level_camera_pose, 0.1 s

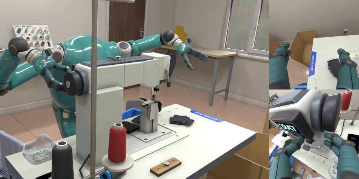R -241 278 980, 84 53 -13, -32 28 -90, 53, tips 0 -36 145, 12 34 147, -12 34 146. L 371 255 1446, 71 55 -44, -65 27 -71, 126, tips 0 75 145, 12 -74 147, -12 -74 147. Base. Camera 586, 2 29 96, 100 -6 0
R440570495584553487468528410053t500500500i500500500m500500500 L593564611571555456435527429126t500500500i500500500m500500500 B500500500

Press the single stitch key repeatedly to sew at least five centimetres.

R441570494584553487468528410053
